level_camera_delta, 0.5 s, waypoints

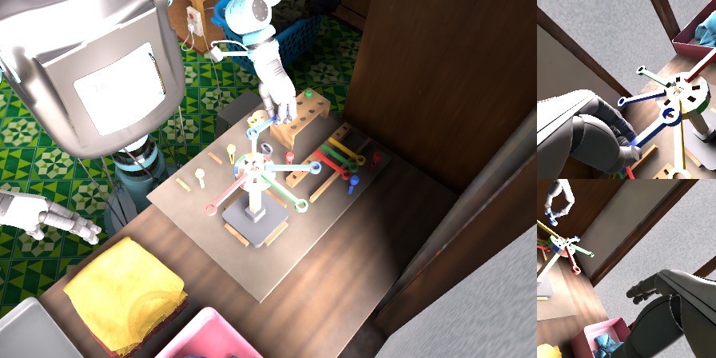R -327 638 285, 34 94 -4, 93 -34 -11, 96, tips 15 -12 123, 21 106 124, 4 106 125. L 27 704 595, -2 100 -1, -68 0 74, 5, tips 15 -37 124, 21 -57 125, 4 -57 125. Base. Camera 991, 1 85 53, 100 -2 0

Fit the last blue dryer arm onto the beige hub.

R500500500m500500500 L408477403500570502495t501485495i499510496m500505498
